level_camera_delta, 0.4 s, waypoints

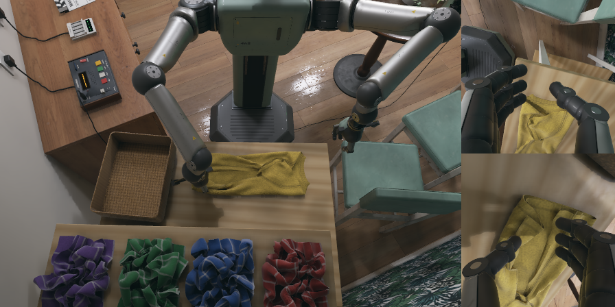R -148 1195 382, -2 98 20, -40 -19 90, 46, tips 0 -32 145, 23 31 146, 0 31 146, -23 31 147. L 401 1128 501, 0 100 1, 15 1 -99, 30, tips 0 25 145, 23 -23 147, 0 -23 146, -23 -23 146. Base. Camera 2008, -2 93 38, 100 3 0

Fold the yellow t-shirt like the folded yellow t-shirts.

R500506492508530508499t500501500i500499500m500499500r500500500 L500500500500500500501t500501500i500501500m500500500r500500500 B500500500
